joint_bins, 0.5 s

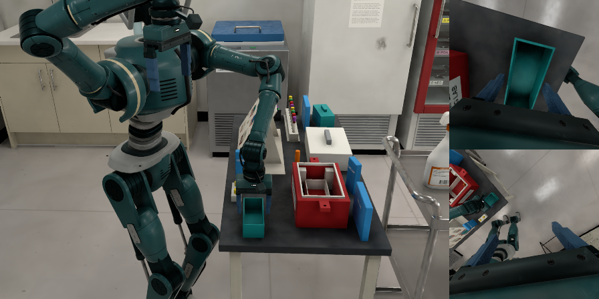R joints -6 132 37 92 -44 109 -153, 345 -335 571, 0 0 -100, 0 -100 0, 110. L joints 89 -4 -127 80 -83 54 18, 414 -44 54, 0 0 -100, -90 -44 0, 80. Torso joints 459. Base. Camera 915 -1107 880, -44 77 -46, 88 48 -2

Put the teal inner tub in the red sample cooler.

128 128 128 128 128 128 128 255 128 128 128 128 128 128 128 141 128 128 128 128
